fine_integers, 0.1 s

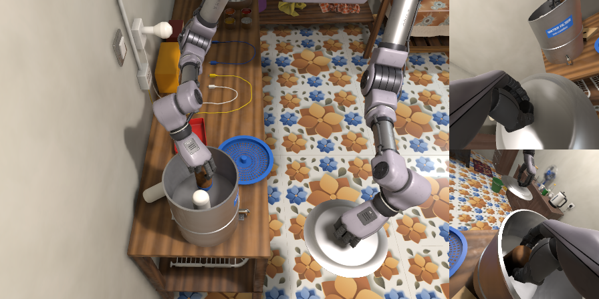R 437 -330 994, 0 -1 -100, 67 74 -1, 45, tips 15 17 124, 23 76 125, 5 77 125, -12 42 57, -28 39 51. L 600 98 976, 0 0 -100, -46 89 0, 25, tips 15 -26 124, 22 -65 125, 5 -67 125, -12 -59 122, -31 -60 109. Base. Camera 1018 -167 1923, -57 -9 -81, -10 99 -4
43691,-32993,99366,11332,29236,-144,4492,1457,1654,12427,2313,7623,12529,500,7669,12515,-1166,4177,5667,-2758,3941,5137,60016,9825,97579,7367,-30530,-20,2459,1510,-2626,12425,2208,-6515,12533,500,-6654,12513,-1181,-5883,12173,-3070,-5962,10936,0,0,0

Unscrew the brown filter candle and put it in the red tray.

43695,-33080,99466,3662,31238,-64,2957,1584,4219,11909,2215,6340,12323,500,6378,12221,-1158,4209,5631,-2745,3987,5107,60047,9850,97654,7365,-30529,-22,967,1799,-5402,11433,2158,-5273,12162,500,-5241,11910,-1208,-5874,12175,-3054,-5961,10937,-15,8,-2
